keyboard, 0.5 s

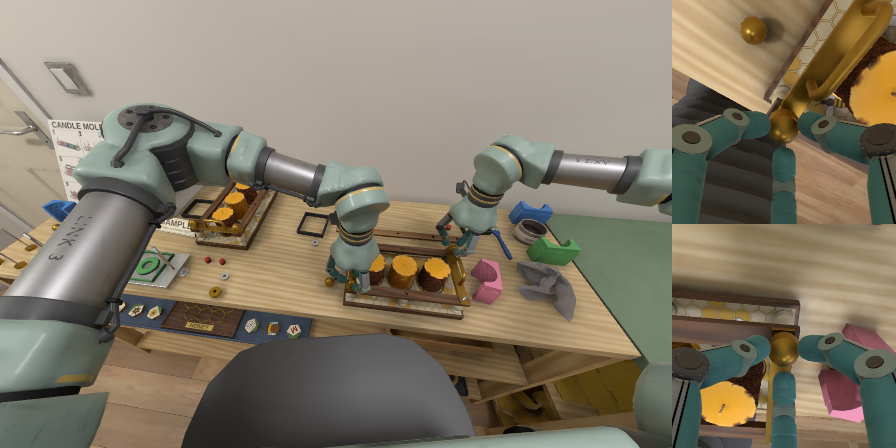R 307 449 369, 0 100 0, 85 0 -53, 24, tips 0 -20 147, 17 10 147, -17 10 146. L 36 450 270, 0 100 -1, 57 0 82, 24, tips 0 20 146, 17 -10 146, -17 -10 146. Base. Head -4 45. Camera 552, 0 71 70, 100 0 0

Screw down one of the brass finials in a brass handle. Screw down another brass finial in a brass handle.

R> f3 q31 x1 L> f2 q31
